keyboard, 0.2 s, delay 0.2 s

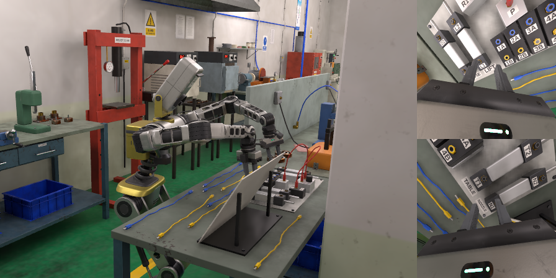R 215 572 1781, 16 99 0, 70 -11 -71, 38. L 360 551 2019, 26 97 0, -94 25 -24, 38. Base. Camera 672, 1 22 98, 100 -4 0

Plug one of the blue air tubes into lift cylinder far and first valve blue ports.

R> a26 f3 s17 k5 q2 j5 L> a21 f1 w10 i7 e5 j1
